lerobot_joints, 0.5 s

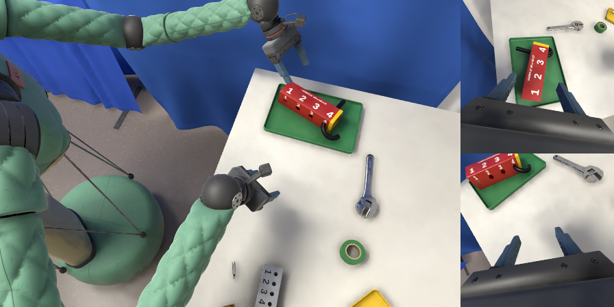R joints -47 58 39 138 -131 58 25, 506 -545 96, 66 2 -75, 4 -100 0, 70. L joints 54 -4 -50 82 54 -78 163, 805 -341 156, 14 -64 -75, -98 -21 0, 82. Torso joints 662. Camera 239 -780 913, 27 40 -88, 79 -62 -3
{"right_j1.pos": -47.5, "right_j2.pos": 57.9, "right_j3.pos": 39.2, "right_j4.pos": 137.6, "right_j5.pos": -130.8, "right_j6.pos": 58.5, "right_j7.pos": 25.3, "right_grip.pos": 64, "left_j1.pos": 53.6, "left_j2.pos": -3.8, "left_j3.pos": -49.8, "left_j4.pos": 82.2, "left_j5.pos": 53.8, "left_j6.pos": -77.8, "left_j7.pos": 163.0, "left_grip.pos": 74, "t1.pos": 662.2}

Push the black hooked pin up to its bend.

{"done": true}
